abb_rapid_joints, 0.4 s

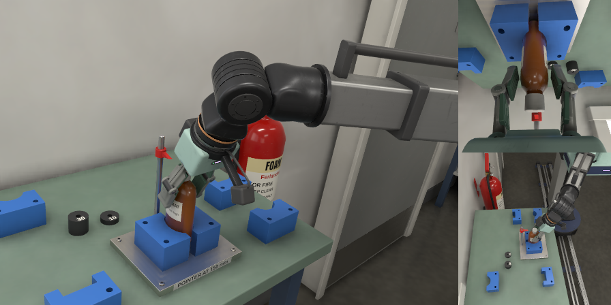R joints 29 93 132 105 -23 -80 62, 655 -441 118, -1 -44 -90, 100 0 -1, 48. Torso joints 651. Camera 1034 25 472, -65 -64 -42, -74 67 13
MoveAbsJ [29.4,92.6,132.5,104.6,-23.0,-80.4,62.0], vmax, fine, tool0;
g_MoveTo 48.0;
Set_torso [651.0];

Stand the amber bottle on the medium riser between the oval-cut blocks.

MoveAbsJ [26.9,98.3,128.4,101.0,-23.2,-86.7,62.0], vmax, fine, tool0;
g_MoveTo 68.0;
